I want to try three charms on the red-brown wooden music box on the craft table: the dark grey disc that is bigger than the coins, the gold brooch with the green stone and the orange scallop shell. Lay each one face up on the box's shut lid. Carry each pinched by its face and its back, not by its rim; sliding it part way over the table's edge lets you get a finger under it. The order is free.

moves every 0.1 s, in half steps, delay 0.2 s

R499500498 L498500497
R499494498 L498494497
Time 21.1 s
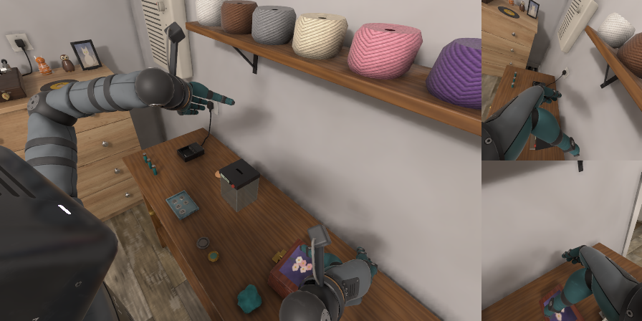C540 R549617312506562578600501492096t515488623i521606624m504606625r487607622l472604602e534631228 L484568389575546548563473427096t515512623i521394624m504394625r487393622l472396602e402561357

R498480497e501482502 L501480497e506480501
R499464496e500466500 L501462497e506462501
R501452497e501456502 L498452497e506456501
R499452498e501456504 L498450497e504454499
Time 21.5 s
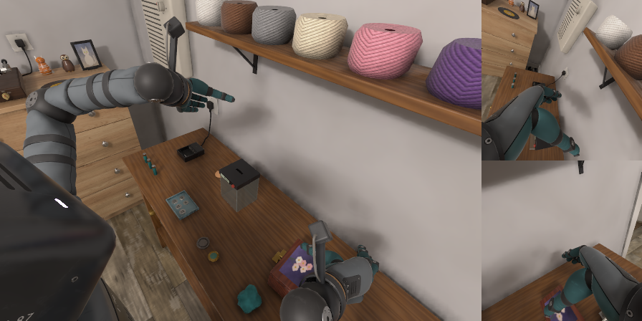C540 R549613313506563578600501492096t515488623i521606624m504606625r487607622l472604602e535629228 L484565389575546548563473427096t515512623i521394624m504394625r487393622l472396602e403560357

R499454498e502456503 L499454498e504454499
R499460498e500460500 L499460496e506458501
R499472496e496466493 L499472496e502464503
R498488497e496482493 Le502480503
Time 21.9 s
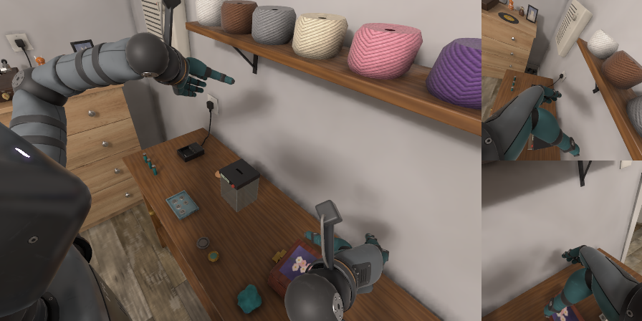C540 R549603313506562578600501492096t515488623i521606624m504606625r487607622l472604602e535619229 L484555389575546548563473427096t515512623i521394624m504394625r487393622l472396602e403550357

hold
R499500498
hold
hold
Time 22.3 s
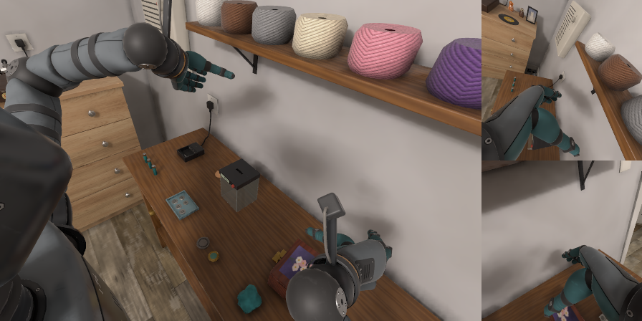C540 R549601312506563578600501492096t515488623i521606624m504606625r487607622l472604602e534615228 L484553389575546548563473427096t515512623i521394624m504394625r487393622l472396602e402545357

L510508493496504498500
L523524492492508495500
L537540488487514494500
L547554481480518491500
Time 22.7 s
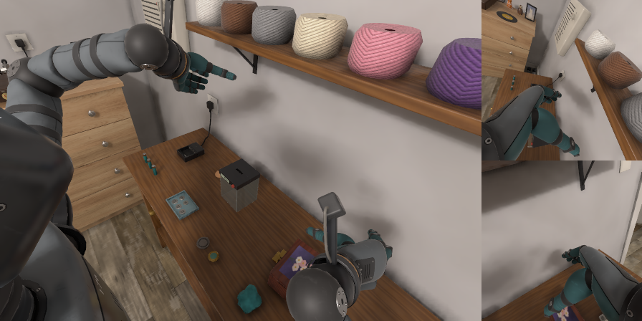C540 R549600312506563578600501492096t515488623i521606624m504606625r487607622l472604602e534615228 L486554389577546545561471426096t515512623i521394624m504394625r487393622l472396602e403545357

L555570471472522490500
L559582462465524490500
L555588452460524490500
L550588446456522491500e515520512
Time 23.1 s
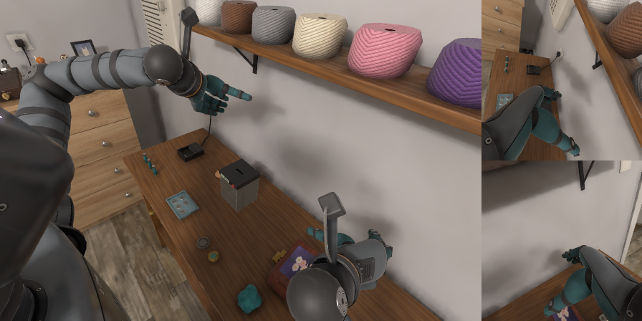C540 R549600313506563578600501492096t515488623i521606624m504606625r487607622l472604602e534615228 L498568383585547525548454425096t515512623i521394624m504394625r487393622l472396602e405549360

L542588437451520491500e514518510
L535586429449518491500
L525584424445516493500
L518580421443514497500
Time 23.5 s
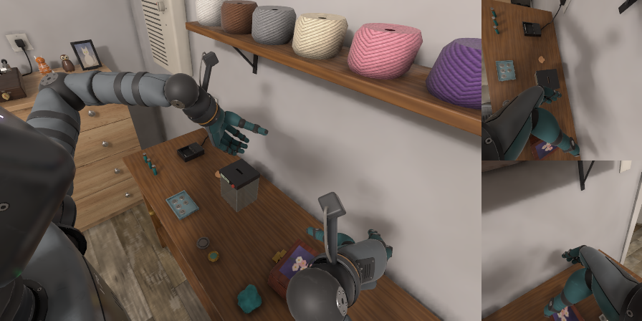C540 R549600313506563578600501492096t515488623i521606624m504606625r487607622l472604602e535615228 L509588370590544495532427440096t515512623i521394624m504394625r487393622l472396602e408554362

L510572417441510498500
L505564416440508499500
L496554417438506500500
L492546419437502503500
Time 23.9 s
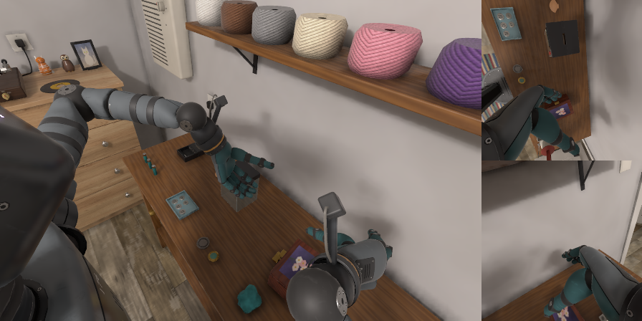C540 R549600313506563578600501492096t515488623i521606624m504606625r487607622l472604602e534615228 L513604351590532470525406476096t515512623i521394624m504394625r487393622l472396602e410561365

L489540421438500504500
L487532425438498504500
L485522429438496507500
L483518434439496509500
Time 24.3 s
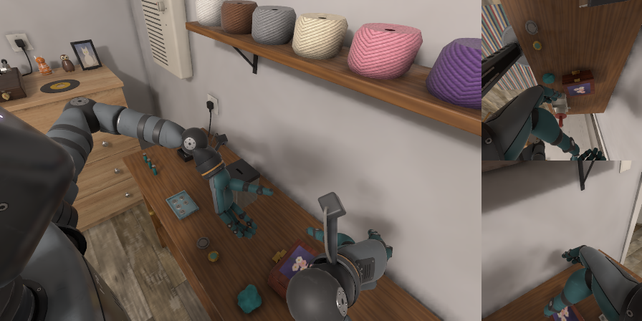C540 R549600312506563578600501492096t515488623i521606624m504606625r487607622l472604602e534615228 L511614334589516458527406522096t515512623i521394624m504394625r487393622l472396602e410569366

L483512442440494510500
L485506448440490510500
L487502454441488512500
L485500459441488512500
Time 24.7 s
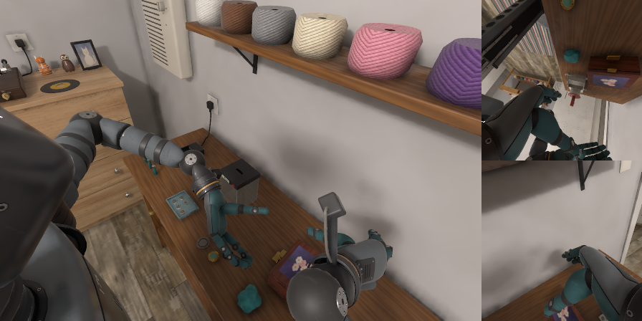C540 R549600312506563578600501492096t515488623i521606624m504606625r487607622l472604602e534615228 L508617320591502458531429563096t515512623i521394624m504394625r487393622l472396602e410577366

L488498467441486512500e492530495
L490496473440484515500
L491496479442482517500
L493496486443480516500
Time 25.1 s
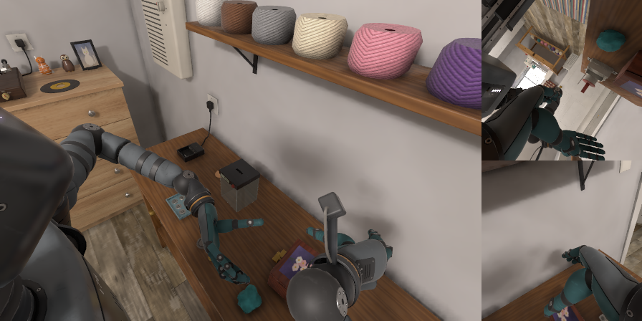C540 R549600312506563578600501492096t515488623i521606624m504606625r487607622l472604602e534615228 L506616313595495470527468591096t515512623i521394624m504394625r487393622l472396602e407585365

L495498492445480514500
L493500497444478517500
L494504502444476517500
L493508507446474516500
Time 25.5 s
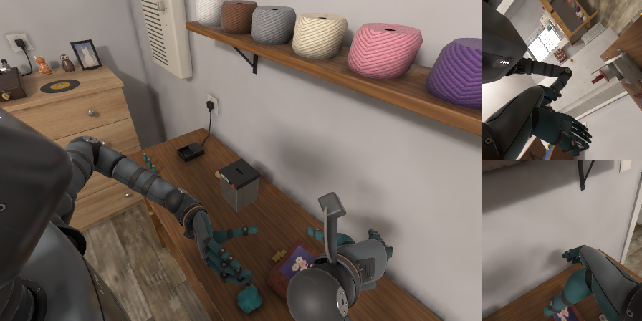C540 R549600312506563578600501492096t515488623i521606624m504606625r487607622l472604602e534615228 L505616311599498487513513598096t515512623i521394624m504394625r487393622l472396602e404592362

L490512511447474518500
L489516517447472518500
L486520519449470517500
L483526521450468516500e483518485
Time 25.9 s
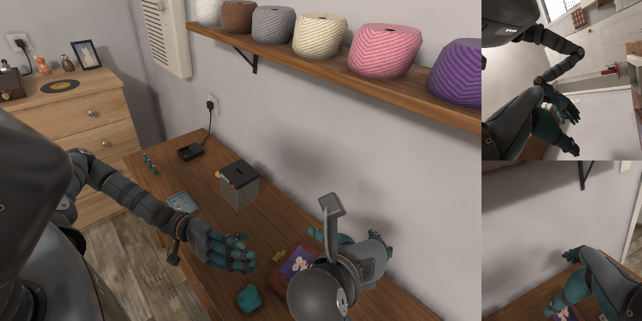C540 R549600312506563578600501492096t515488623i521606624m504606625r487607622l472604602e534615228 L503619314599510505490553584096t515512623i521394624m504394625r487393622l472396602e398599358

L479532523450466516500
L474538526452464517500
L467542526452464517500
L461548528453462516500
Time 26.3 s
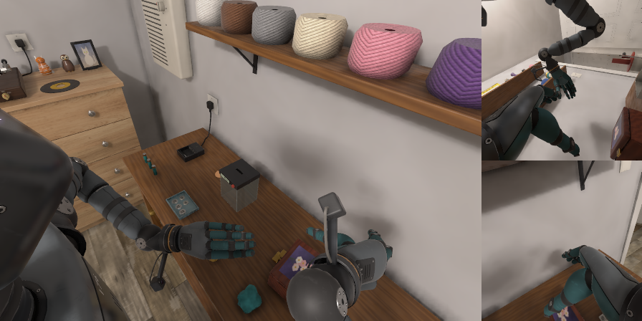C540 R549600312506563578600501492096t515488623i521606624m504606625r487607622l472604602e535615228 L499626320593528523464577553096t515512623i521394624m504394625r487393622l472396602e394603355

L453554526458458516500
L444558524459456515500
L436562523459456515500
L429566520462456515500
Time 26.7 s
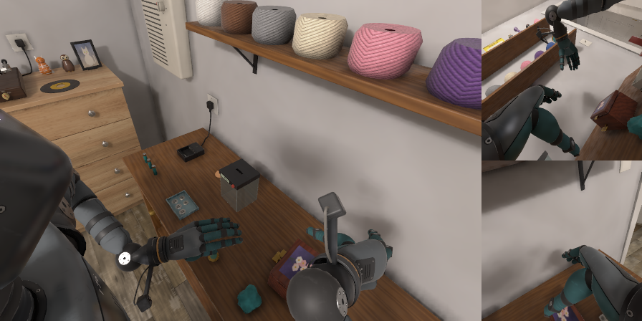C540 R549600312506563578600501492096t515488623i521606624m504606625r487607622l472604602e535615228 L489638327579550536444582509096t515512623i521394624m504394625r487393622l472396602e389605350

L422568515468454514500
L418566513472454511500
L423556510476458511500
L434546505482466509500
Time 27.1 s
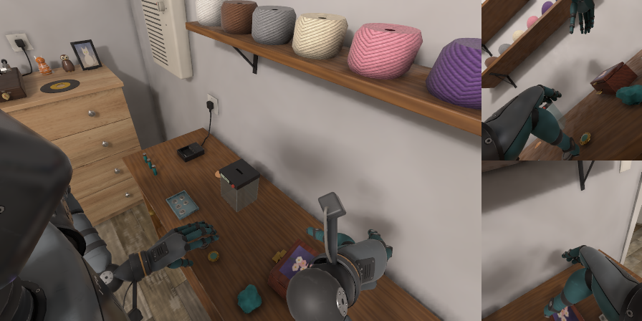C540 R549600313506563578600501492096t515488623i521606624m504606625r487607622l472604602e535615228 L472653332559568543440573467096t515512623i521394624m504394625r487393622l472396602e384609345

L451534501489474505500
L464522500493482504500
L480510499
hold
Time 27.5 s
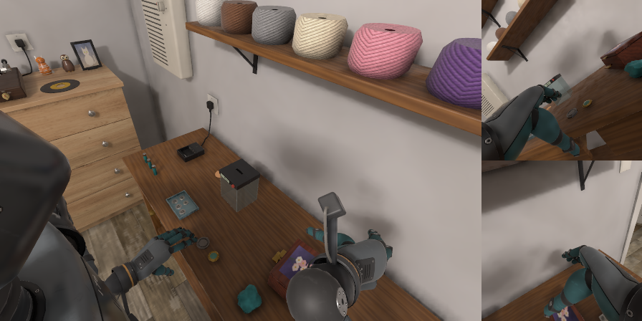C540 R549600312506563578600501492096t515488623i521606624m504606625r487607622l472604602e535615228 L458663334544577547447564444096t515512623i521394624m504394625r487393622l472396602e381611340

L500500500500498500500
hold
hold
hold
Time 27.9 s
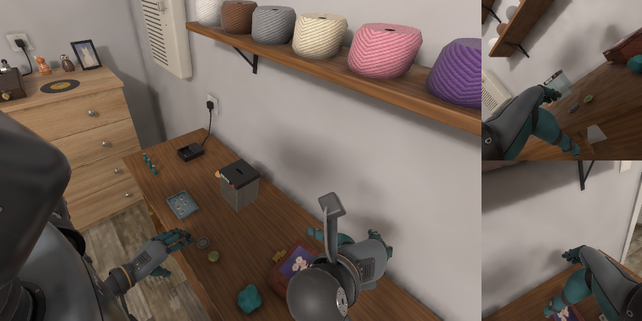C540 R549600313506563578600501492096t515488623i521606624m504606625r487607622l472604602e535615228 L456664334542578547448563442096t515512623i521394624m504394625r487393622l472396602e381612339

hold
hold
L499500496
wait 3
Lt501511496m500514501r498485494l497494496
Lt502518492i501509503m500516501l497495497
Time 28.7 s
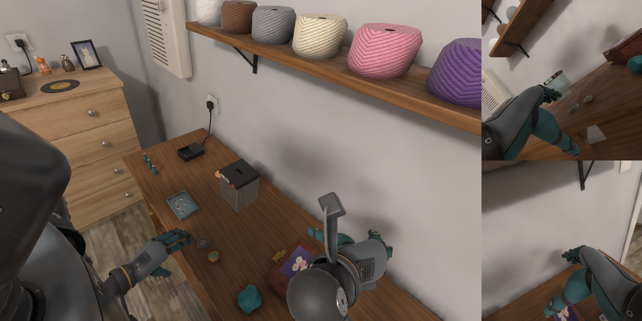C540 R549600312506563578600501492096t515488623i521606624m504606625r487607622l472604602e535615228 L457664334542578547448563442096t515512623i521394624m504394625r487393622l472396602e381612339

Lt502517492m500516501r498485493l497495497
Lm500515499r499491495l498495496
Lm500513499l498495496
hold
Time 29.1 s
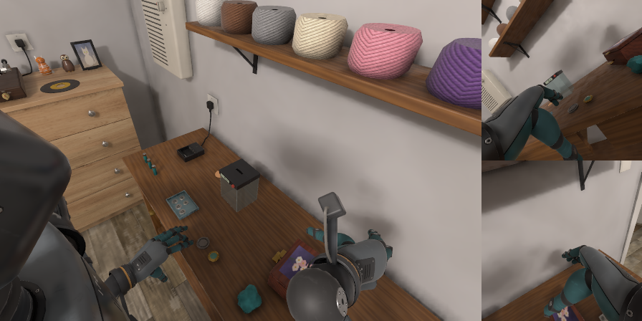C540 R549600312506563578600501492096t515488623i521606624m504606625r487607622l472604602e535615228 L457664334542578547448563442096t517527617i522402627m504412626r485376615l469391599e381612339

Ll499496496
hold
hold
L512508511l499497497
L526520526
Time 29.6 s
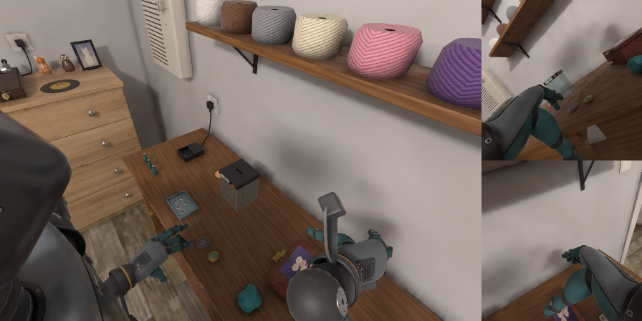C540 R549600312506563578600501492096t515488623i521606624m504606625r487607622l472604602e535615228 L457664334542578547448563442096t518527617i522403627m504422625r485372612l468388597e381612339

L536526534e525512512
L537530535
L530532528
L518532517
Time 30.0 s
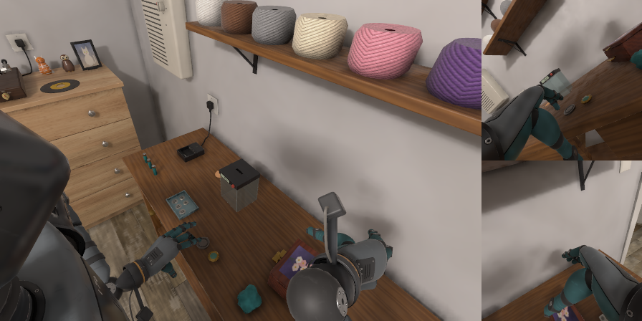C540 R549600313506563578600501492096t515488623i521606624m504606625r487607622l472604602e534615228 L463669340542578547448563442096t518528616i522403627m504422625r485372612l468387596e384614340

L510526508
L504518502
L499512498
Lm500504500
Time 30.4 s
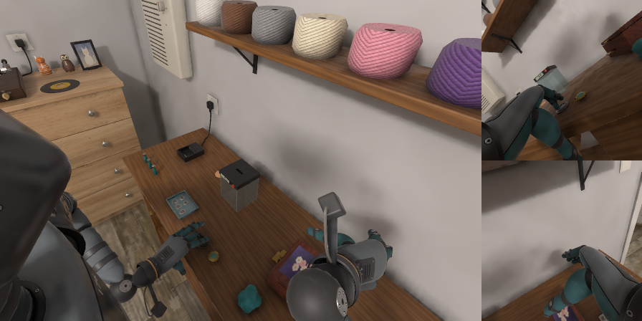C540 R549600312506563578600501492096t515488623i521606624m504606625r487607622l472604602e534615228 L467675344542577547449564442096t518528616i522403627m504421625r485372612l468387596e388617340

Lm500508500
Lm500511499
Lm500512499
Lm501513498
L495506496m501513498
L492506491m501514497
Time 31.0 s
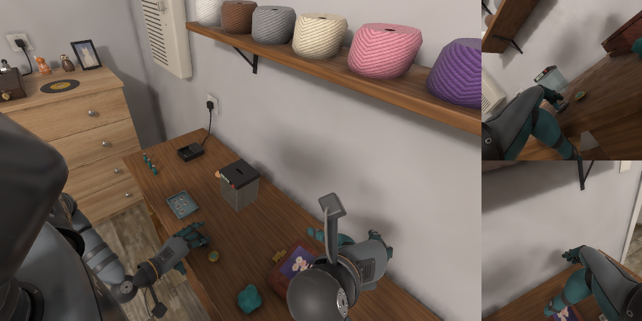C540 R549600312506563578600501492096t515488623i521606624m504606625r487607622l472604602e534615228 L467675344543576548449565443096t518528616i522403627m504420626r485372612l468387596e388618339

L488508486
L482508480
L479508478m499511497
L477510476m499510498
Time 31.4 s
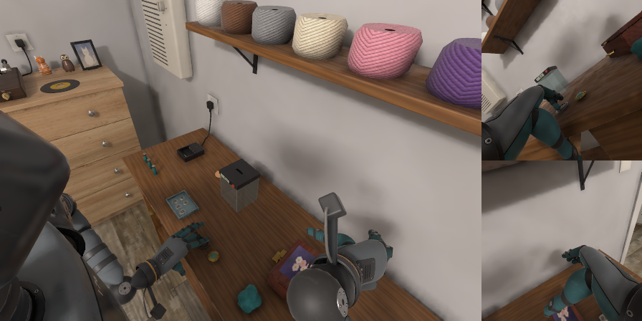C540 R549600312506563578600501492096t515488623i521606624m504606625r487607622l472604602e534615228 L466674342543576548449565443096t518528616i522403627m505423625r485372612l468387596e388618339

L475510476m499508499
L474510474m500506500
L476510475m500505500
L477508476m501506500
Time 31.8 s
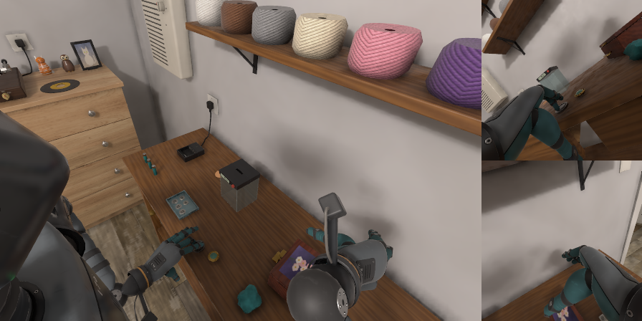C540 R549600312506562578600501492096t515488623i521606624m504606625r487607622l472604602e534615228 L462674338543576548449565443096t518528616i522403627m503423625r485372612l468387596e386618337

L479508478m502507499
L482508480m502509498
L485508484m501511497
L486508485m500512497
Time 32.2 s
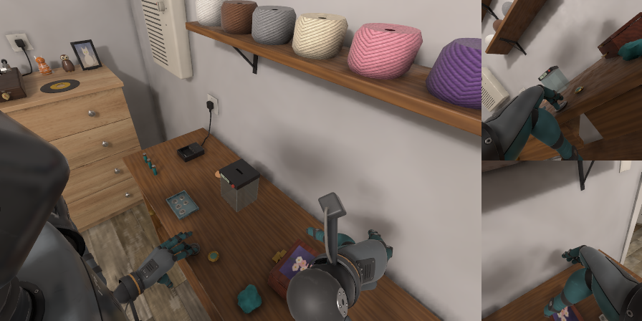C540 R549600312506562578600501492096t515488623i521606624m504606625r487607622l472604602e534615228 L458675334543576548449564443096t518528616i522403627m505420626r485372612l468387596e384618336

L486506485m499512496
L492496491m499512497
L496486498498502501500m498512497
L502484503506500494500m499507499
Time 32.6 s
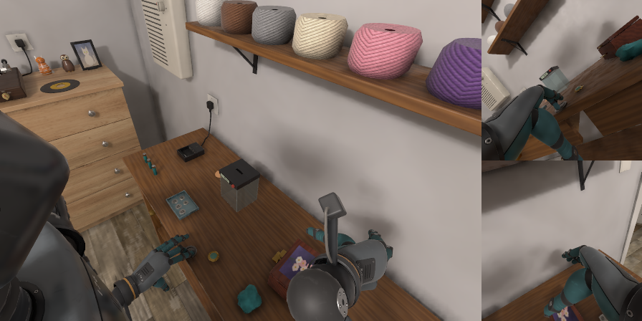C540 R549600312506562578600501492096t515488623i521606624m504606625r487607622l472604602e534615228 L456674332543577548449564443096t518528616i522403627m504424624r485372612l468387596e383618334

L507486507514500488500m499496502
L512490511520500482500m500491503
L515492512522500479500m501491502
L511494510520500482500
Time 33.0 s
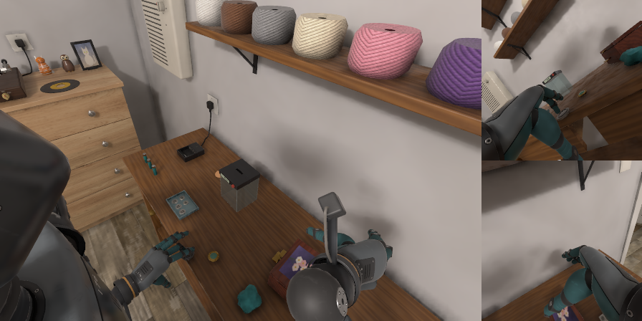C540 R549600312506563578600501492096t515488623i521606624m504606625r487607622l472604602e534615228 L458671333547571553452571448096t518529616i522403627m503430624r485372612l468386596e383618334

L506496506514500488500
L504498502m500499500
L500500500502500499500
hold
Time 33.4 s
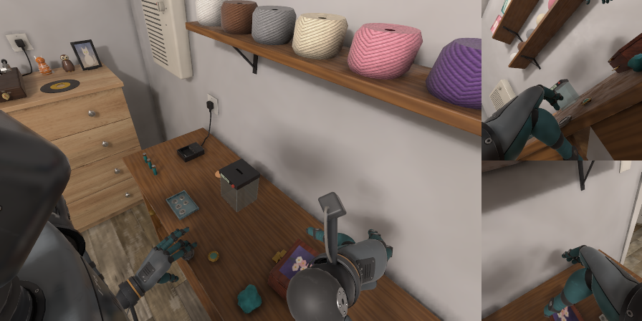C540 R549600312506563578600501492096t515488623i521606624m504606625r487607622l472604602e534615228 L460670336555558561461582457096t518529616i522403627m504423625r485372612l468386596e385622332

hold
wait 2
Lt498493503i500495498m500508501
Lt498484507i500510502m499507502
Lt498484507i501516502m500507502
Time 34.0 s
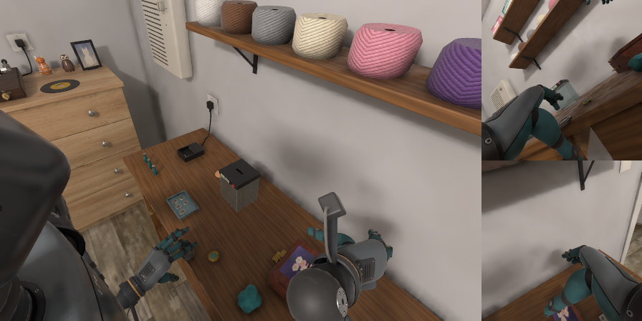C540 R549600312506563578600501492096t515488623i521606624m504606625r487607622l472604602e534615228 L460670336555557561461582457096t517529616i522403627m504423625r485372612l467386595e386622332

Li501516502m500508501
Li500516500m500510499
Li499516499m500511498
Li499515498m501509498
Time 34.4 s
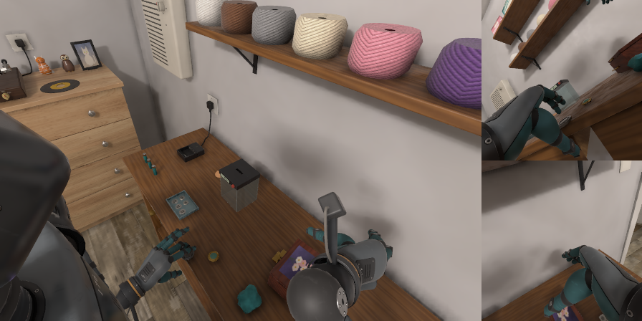C540 R549600312506563578600501492096t515488623i521606624m504606625r487607622l472604602e534615228 L460670336555557561461582457071t515512623i523419629m503434627r485372612l467386595e386622332

Li499513498
Li499511498
Li499510498l500499499
hold
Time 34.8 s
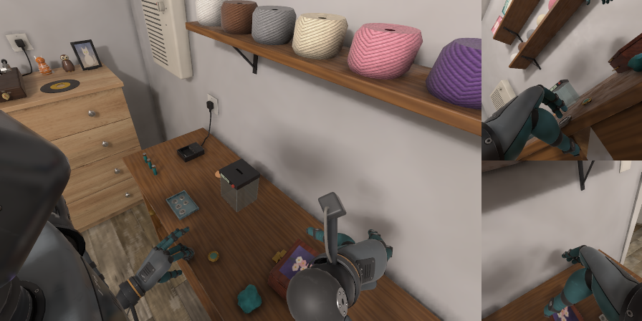C540 R549600312506563578600501492096t515488623i521606624m504606625r487607622l472604602e534615228 L460670336555557561461582457056t515512623i522438627m504444625r485372612l467386595e386622332

hold
L498504508l499498498e508498509
L497510517
L497514514
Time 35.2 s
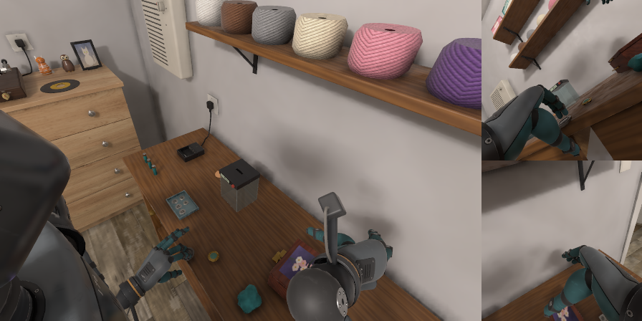C540 R549600312506563578600501492096t515488623i521606624m504606625r487607622l472604602e534615228 L460670336555557561461582457052t515512623i521446625m504445625r485372612l468386596e386622332

L498514504
hold
Lm499501500
L495504496i500504499m499503499
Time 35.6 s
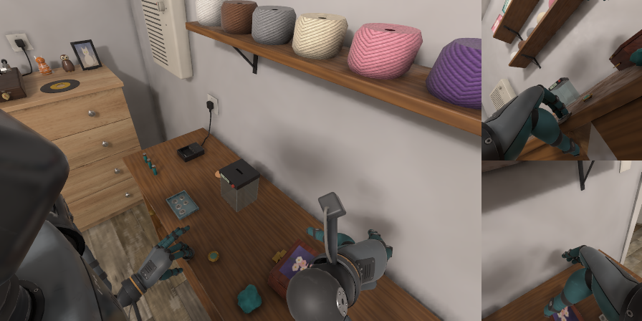C540 R549600312506562578600501492096t515488623i521606624m504606625r487607622l472604602e534615228 L460672338555557561462582458053t515512623i521444626m504443626r485372612l467386596e387622333

L492504491i501504500m499504499
L490504488m500505498
L488504486i500505498m501507497
L490506488i499503499
